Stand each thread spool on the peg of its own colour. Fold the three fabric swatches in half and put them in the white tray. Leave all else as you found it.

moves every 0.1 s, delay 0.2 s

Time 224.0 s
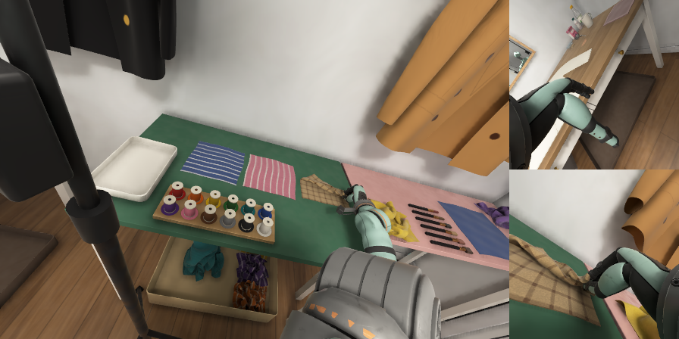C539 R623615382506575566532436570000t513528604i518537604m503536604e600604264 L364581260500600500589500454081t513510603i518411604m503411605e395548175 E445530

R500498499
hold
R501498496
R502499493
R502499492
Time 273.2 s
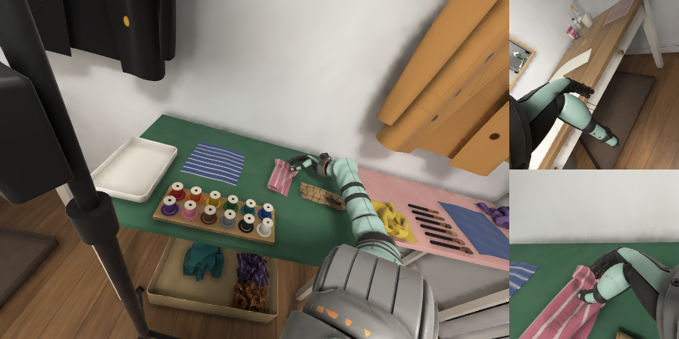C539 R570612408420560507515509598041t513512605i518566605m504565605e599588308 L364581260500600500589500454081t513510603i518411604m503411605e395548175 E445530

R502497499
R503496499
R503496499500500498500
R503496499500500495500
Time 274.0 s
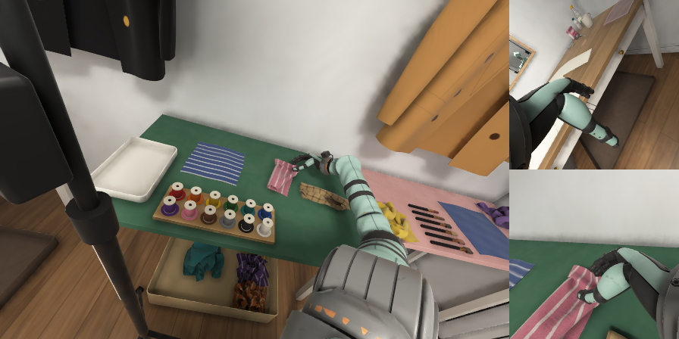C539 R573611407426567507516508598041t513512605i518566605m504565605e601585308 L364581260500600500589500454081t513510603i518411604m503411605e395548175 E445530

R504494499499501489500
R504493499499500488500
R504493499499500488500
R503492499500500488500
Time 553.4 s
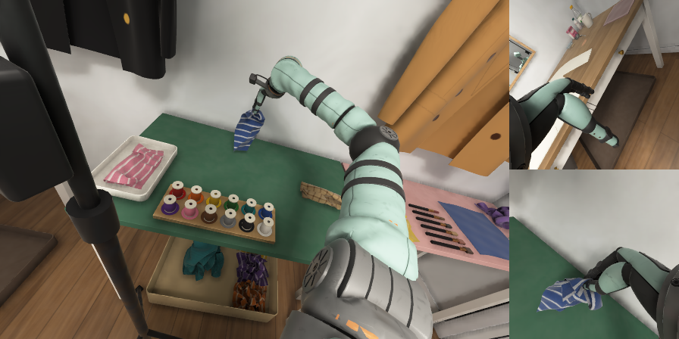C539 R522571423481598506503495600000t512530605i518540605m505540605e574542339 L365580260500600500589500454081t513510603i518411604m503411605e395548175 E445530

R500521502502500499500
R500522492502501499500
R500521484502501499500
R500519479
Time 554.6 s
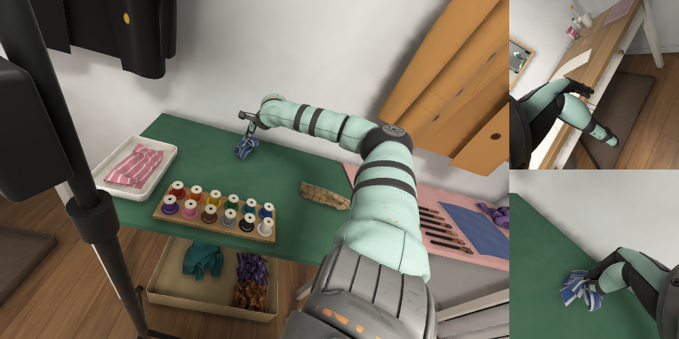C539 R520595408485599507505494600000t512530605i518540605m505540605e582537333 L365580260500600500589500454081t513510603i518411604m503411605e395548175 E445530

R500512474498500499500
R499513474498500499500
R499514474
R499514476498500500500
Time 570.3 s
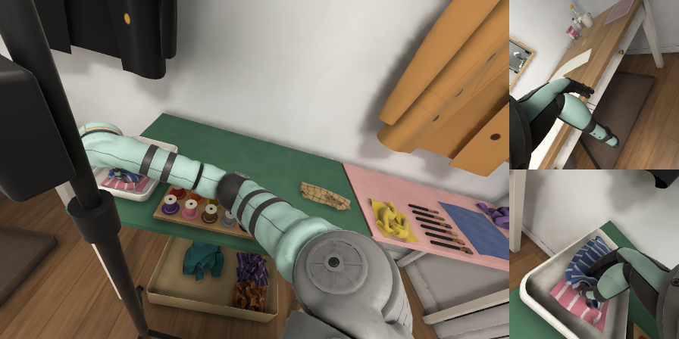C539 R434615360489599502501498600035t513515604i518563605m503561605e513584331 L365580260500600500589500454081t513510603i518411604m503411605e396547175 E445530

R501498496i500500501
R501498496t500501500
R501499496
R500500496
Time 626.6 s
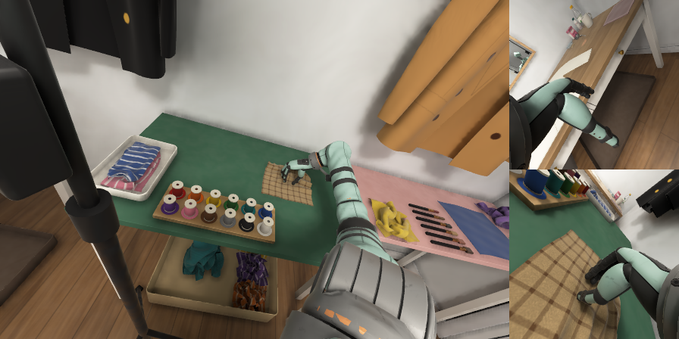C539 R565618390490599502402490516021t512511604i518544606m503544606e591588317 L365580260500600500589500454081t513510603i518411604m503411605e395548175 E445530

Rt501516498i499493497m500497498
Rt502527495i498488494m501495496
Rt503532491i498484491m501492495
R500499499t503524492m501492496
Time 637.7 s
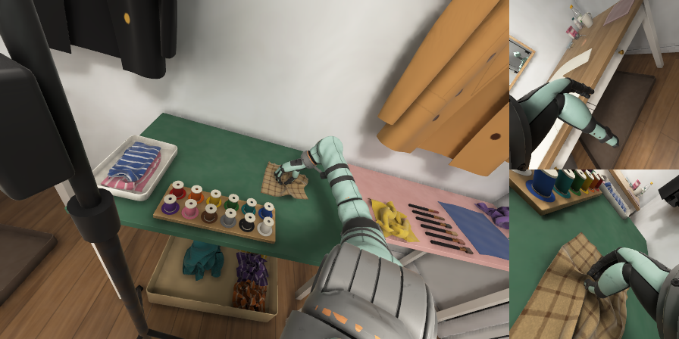C539 R562619386506600499401506512007t514533601i517550603m503555604e593587316 L365580260500600500589500454081t513510603i518411604m503411605e395548175 E445530

Rt500500501i500500501m500497500
Rt501510497i500494498m500494499
R503501499t502520491i500487495m501490497
Rt502521490i499485494m501490497
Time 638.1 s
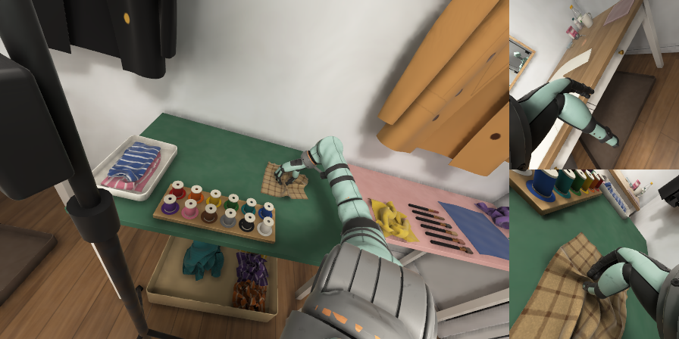C539 R562619386506600500401506512011t513529604i517551604m503555604e593587316 L365580260500600500589500454081t513510603i518411604m503411605e395548175 E445530

Rt502515493i499489496
R502499498
R503500499t502516493i500488496m500496499
Ri500487495m500495499
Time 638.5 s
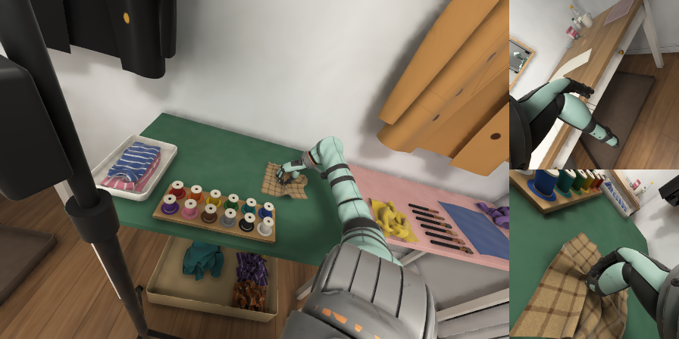C539 R563619386506600499401506512000t513536601i517547603m504547603e593587316 L365580260500600500589500454081t513510603i518411604m503411605e395547175 E445530

R502501499t502517492i500486494
R503501499m500494498
Ri499485494
Rt502517492
hold
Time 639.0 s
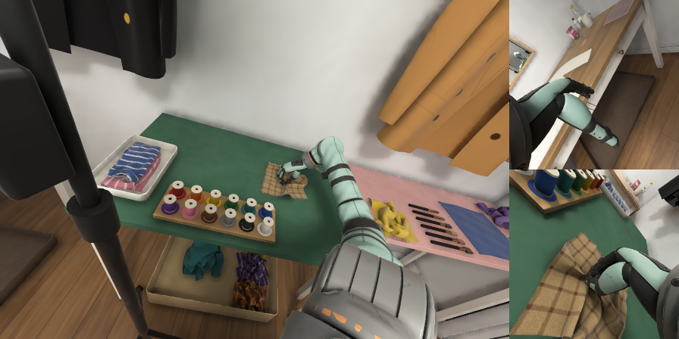C539 R563619386506600499401506512000t514537602i518547604m504545603e593586316 L365580260500600500589500454081t513510603i518411604m503411605e395548175 E445530

Rt503518491m500494498
Ri503485494
Rt504519491
Ri501484493
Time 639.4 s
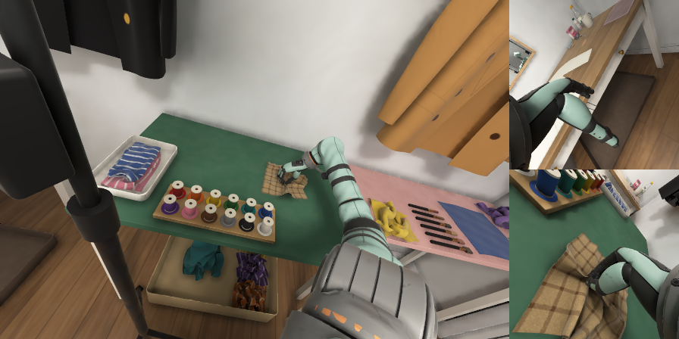C539 R563619386506600499401506512000t512536602i515547604m503544604e593586316 L365580260500600500589500454081t513510603i518411604m503411605e395548175 E445530

Rm501494497
Rt502520491i495487494m501493497
hold
R500498499t502520490
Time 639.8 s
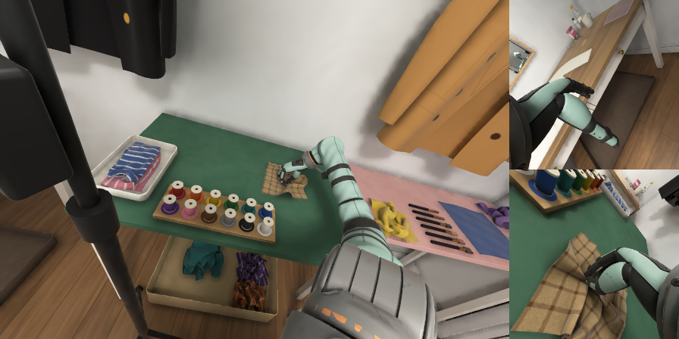C539 R563619386506600499401506512000t514537602i521544604m504545604e593586316 L365580260500600500589500454081t513510603i518411604m503411605e395548175 E445530

R501496498500500498500i495486493m500492496
R501494498500500497500i495485493
R500488498500500497500
R499484498500500497500t503520490
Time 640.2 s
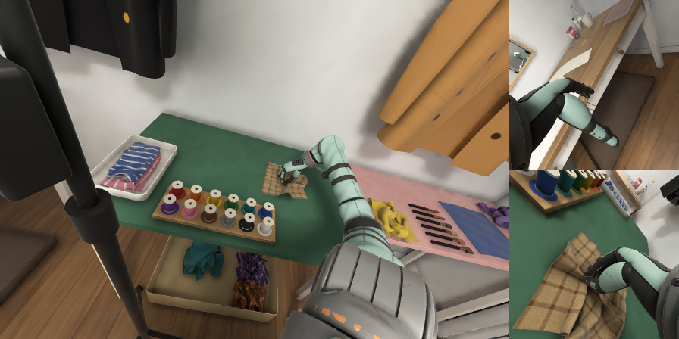C539 R564618386508600499401508512000t513538603i521545605m504544604e594586316 L365580260500600500589500454081t513510603i518411604m503411605e395547175 E445530

R498482499500500497500i498484492
R497482500499500497500
R495482500499500497500
R492483499500500497500m500492496
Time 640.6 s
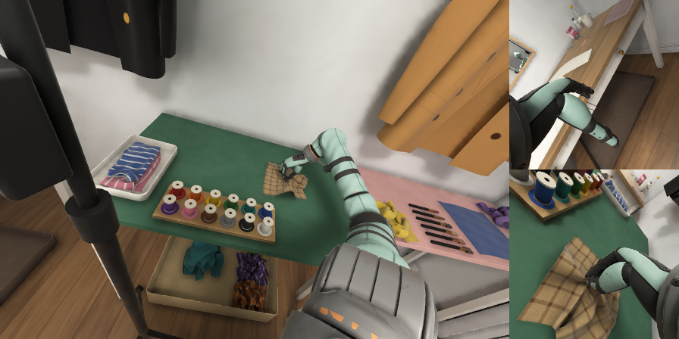C539 R563611386514599498402514512000t512538603i519545605m504544604e595580318 L365580260500600500589500454081t513510603i518411604m503411605e395547175 E445530

R490486500500500497500t503521489
R490489500500500497500
R492492500500500497500
R494494500500500498500
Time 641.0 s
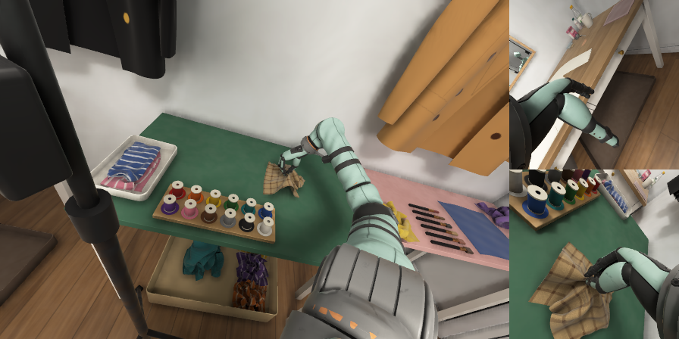C539 R559606386518598498402518512000t512538603i519545605m503544605e596576320 L365580260500600500589500454081t513510603i518411604m503411605e395547175 E445530

R497496499
hold
hold
hold
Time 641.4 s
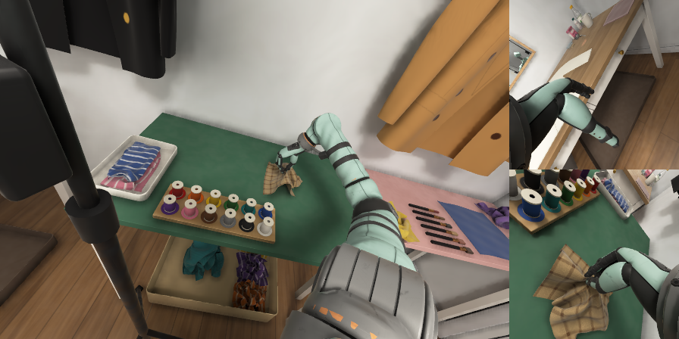C539 R557604387520598498403521512000t512538603i519545605m503544605e595574321 L365580260500600500589500454081t513510603i518411604m503411605e395547175 E445530

R495500503499502495500
R490502507499505491500
R488502509499507489500
R487502509498508489500e482490518
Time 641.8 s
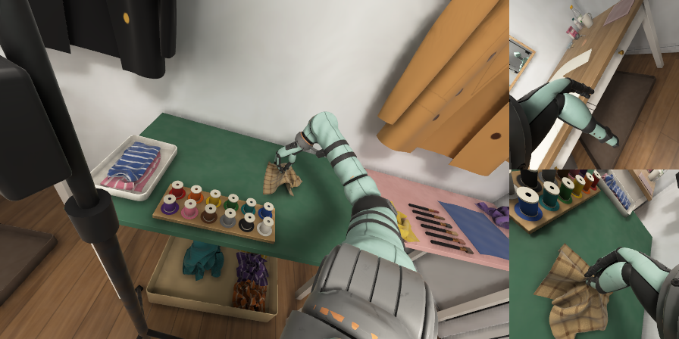C539 R555605388527596496405527515000t512538603i519545605m503544605e593572324 L365580260500600500589500454081t513510603i518411604m503411605e395547175 E445530

R485502509497508489500
R484503510498508489500
R483502509498508489500
R481501508498508491500
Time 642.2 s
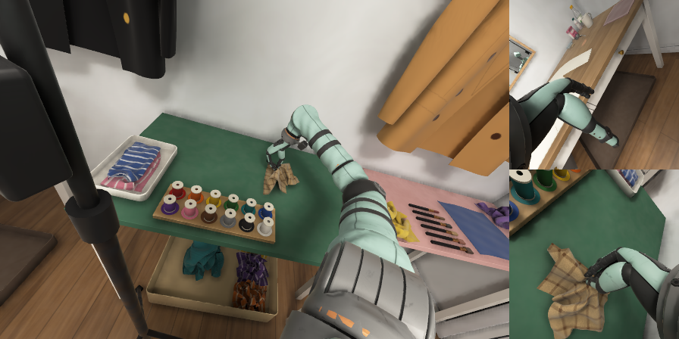C539 R549607393543590487414545525000t512538603i519545605m503544605e585567331 L365580260500600500589500454081t513510603i518411604m503411605e395547175 E445530

R480500506498508493500
R479500504498507495500
R478498502499506497500
R476497501500506499500
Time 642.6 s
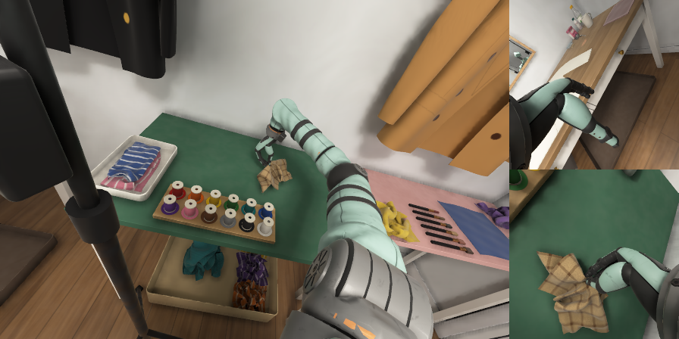C539 R541608396551583478423556532000t512538602i519545605m503544605e574564338 L365580260500600500589500454081t513510603i518411604m503411605e395547175 E445530

R475497499501506500500
R474496498500506500500
R473495498500505500500
R472496498500504500500
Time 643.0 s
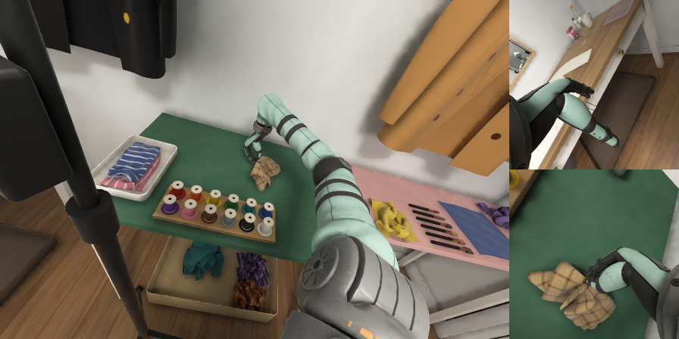C539 R530608396550582473428557539000t512538602i520545605m503544605e566564341 L365580259500600500589500454081t513510603i518411604m503411605e395547175 E445530

R473497498
R477497498501501500500
R486498497
hold
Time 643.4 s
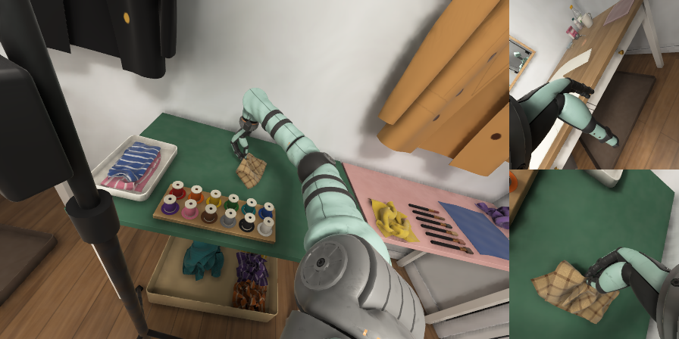C539 R518607396550582471430557542000t512538602i520544605m503544605e557565343 L365580260500600500589500454081t513510603i518411604m503411605e395547175 E445530

hold
hold
hold
hold
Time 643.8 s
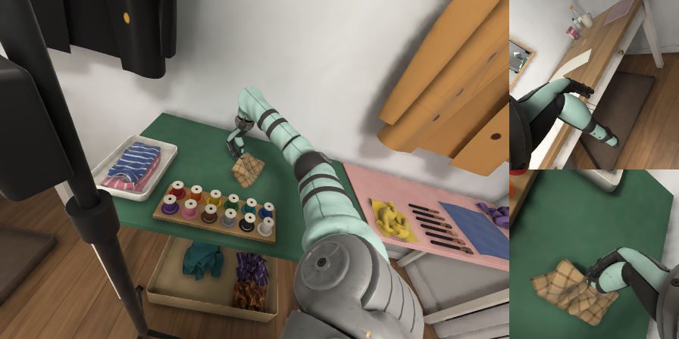C539 R517607396549582471430557542000t512538602i520544605m503544605e556565343 L365580259500600500589500454081t513510603i518411604m503411605e395547175 E445530

hold
R501498498
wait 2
R494499499
R486499499
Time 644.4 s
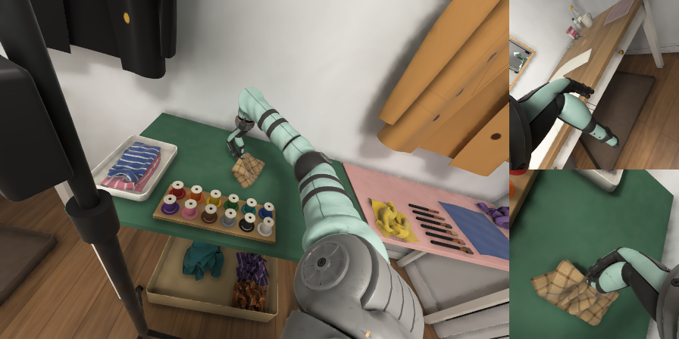C539 R517607396549582471430557542000t512538602i520544605m503544605e557565343 L365580260500600500589500454081t513510603i518411604m503411605e395547175 E445530

R483500499
R483500499500500500500
R485502498
R486503498500500500500
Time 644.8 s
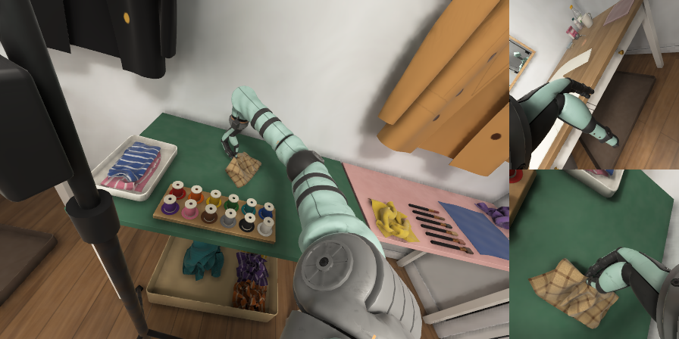C539 R510608396550582471430558542000t512538602i520544605m503544605e550566344 L365580260500600500589500454081t513510603i518411604m503411605e395547175 E445530

R489504498500500499500
R492505497
R496507495500501499500
R500509495499502499500
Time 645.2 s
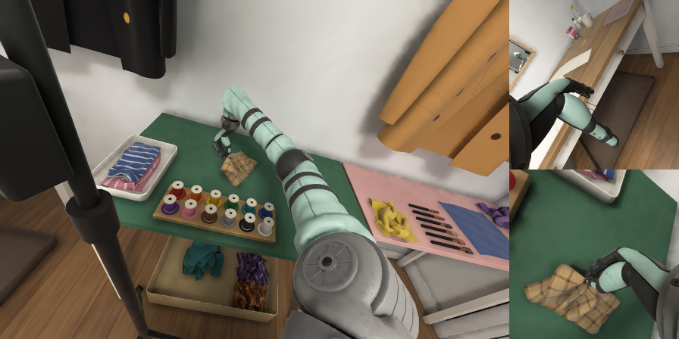C539 R505610396550581470430558542000t512538602i520544605m503544605e546567344 L365580259500600500589500454081t513510603i518411604m503411605e395547175 E445530

R503509496499504499500
R505507497500505499500
R507504499500507500500
R509502501500508501500
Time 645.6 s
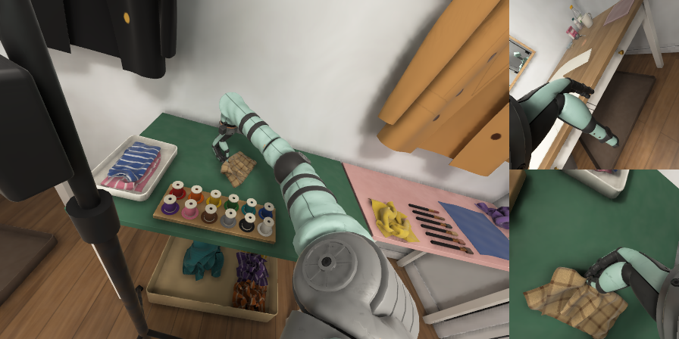C539 R505615395550580467434560545000t512538602i520544605m503544605e545569343 L365580259500600500589500454081t513510603i518411604m503411605e395547175 E445530

R510501503501509501500
R511501504501509501500
R511500505502509501500
R509498505502508501500
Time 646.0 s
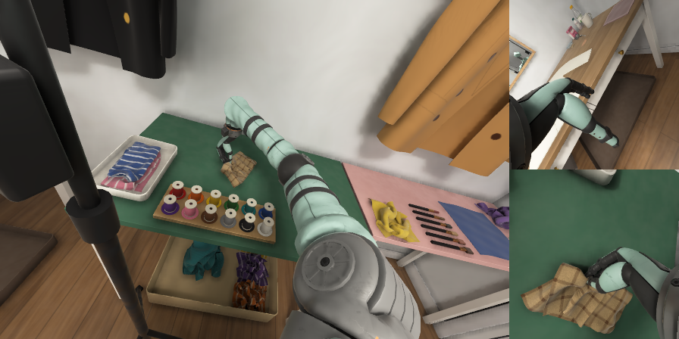C539 R509617396545581462439559552000t512538602i520544605m503544604e547569343 L365580259500600500589500454081t513510603i518411604m503411605e395547175 E445530

R506498502501505501500
R502498500
hold
hold
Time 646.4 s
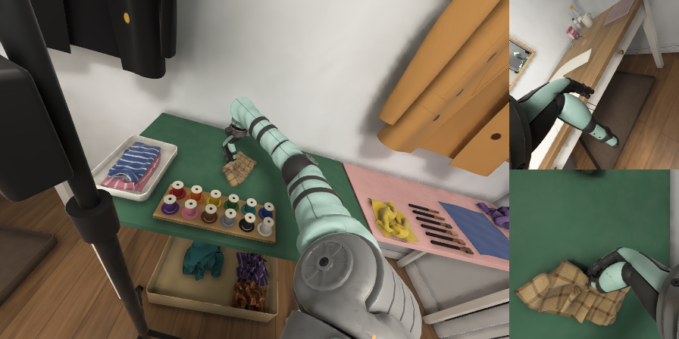C539 R512617398540582459443557559000t512539602i519544605m503544604e550569343 L365580259500600500589500454081t513510603i518411604m503411605e395547175 E445530

hold
hold
R498498498500498500500
R495497498501496501500
R491497498501495501500
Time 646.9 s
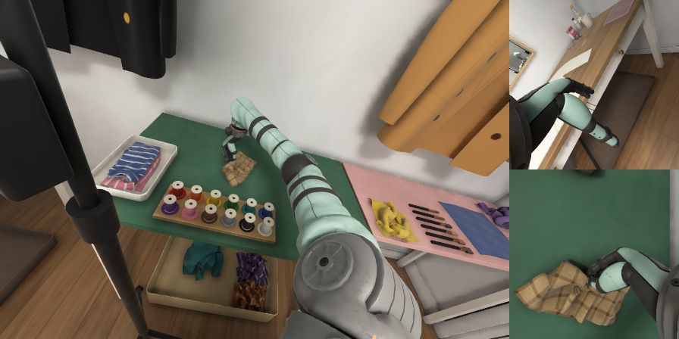C539 R511617398541582459442557558000t512539602i519544605m503544604e549569343 L365580259500600500589500454081t513510603i518411604m503411605e395547175 E445530

R489497498501494501500
R489496498501494501500
R490496498501494501500
R491497498501495501500
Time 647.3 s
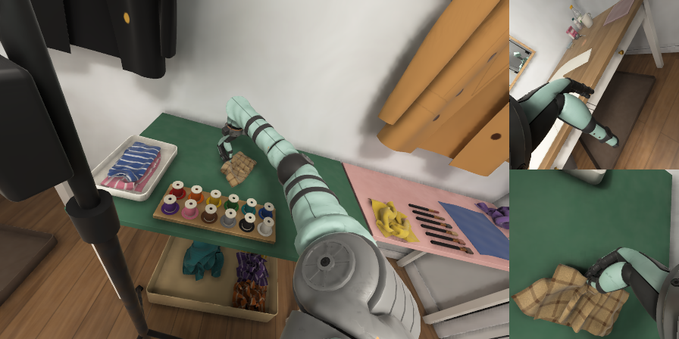C539 R507617398543583464437556554000t512539602i519544605m503544604e546569343 L365580260500600500589500454081t513510603i518411604m503411605e395547175 E445530

R493497499501496501500
hold
R500498498
hold
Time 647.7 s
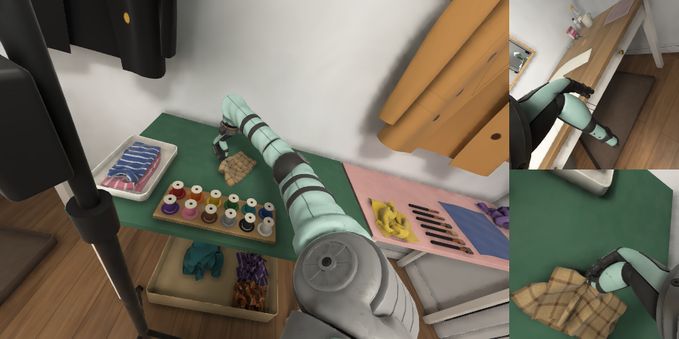C539 R504616399544584467433555550000t512539602i519544605m503544604e544569343 L365580259500600500589500454081t513510603i518411604m503411605e395547175 E445530

hold
R499497499t504519490i497485493
R498496500t503512494i497491495m501496497
R498495499t502498500i499501499m501504500
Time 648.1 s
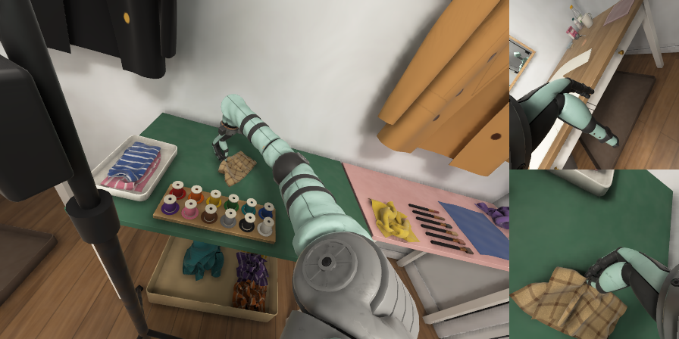C539 R504616399544584467433554550000t512539602i519544605m503544604e544569343 L365580259500600500589500454081t513510603i518411604m503411605e395547175 E445530

R499496499t502487502i500509500m500509500
R500497499t502485503i500509501m500509501
Rt502485503i500508501m500507501
Rt500494501i500504501m500503501
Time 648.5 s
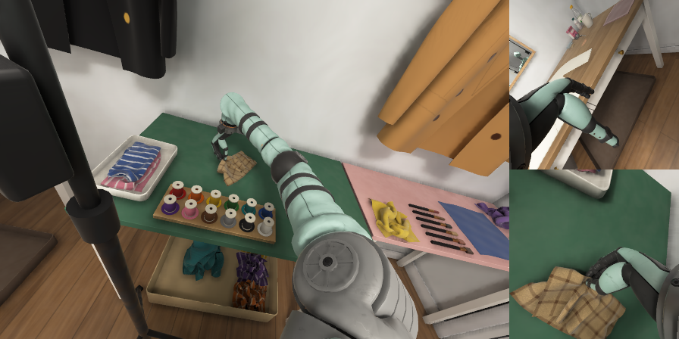C539 R503615399544584467433554550008t513530604i518551605m503551605e543569343 L365580259500600500589500454081t513510603i518411604m503411605e395547175 E445530

Ri500501500
hold
Rt500501500i500499500m500499500
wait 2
R500497499
R499497499
R498497500
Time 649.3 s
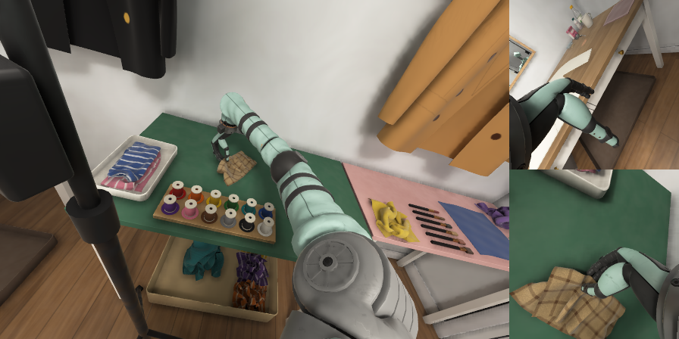C539 R503615399544584467433554550016t513525605i518554606m503554606e542569343 L365580259500600500589500454081t513510603i518411604m503411605e395547175 E445530

R497496500
R497496500
R497496500
R496495501
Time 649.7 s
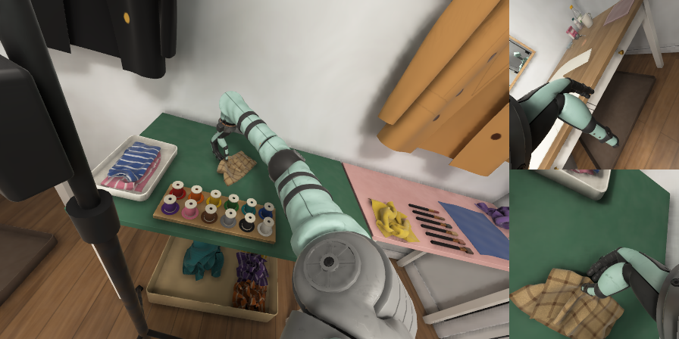C539 R502615400544584467433554550016t513525605i518554606m503553605e541568344 L365580259500600500589500454081t513510603i518411604m503411605e395547175 E445530

R496495501
R497494500
R497493500
R497492500501503500500
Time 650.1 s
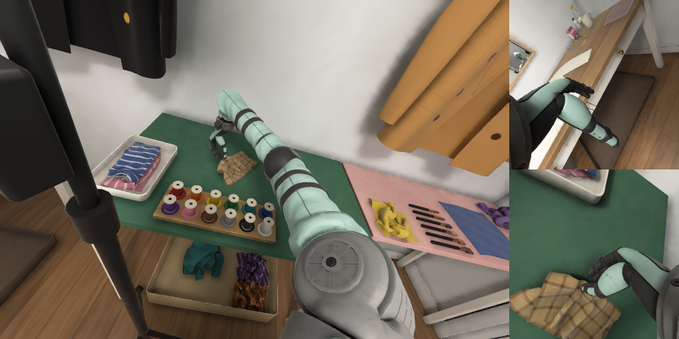C539 R500614401544584467433554550016t513525605i518554606m503553605e537567344 L365580259500600500589500454081t513510603i518411604m503411605e395547175 E445530

R498491500503506500500
R499490499504507501500
R500489498503508501500
R501489498503509500500
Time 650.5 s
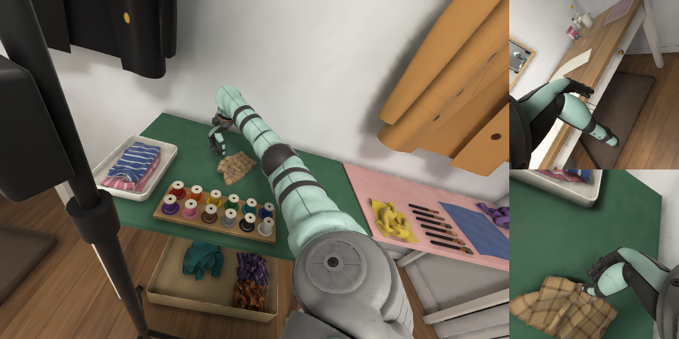C539 R498611402542585467436553556016t513525605i518554606m503553605e537566344 L365580259500600500589500454081t513510603i518411604m503411605e395547175 E445530

R502489498504509500500
R503489498504509501500
R503488498504510501500
R505489497504511501500
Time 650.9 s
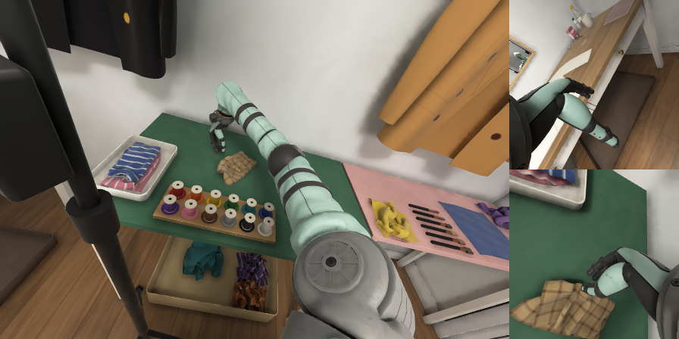C539 R498607402537587467444549567016t513525605i518554606m503553605e542565344 L365580259500600500589500454081t513510603i518411604m503411605e395547175 E445530

R506490496504510501500
R504494497503506500500
R501497498501502500500
R500498498
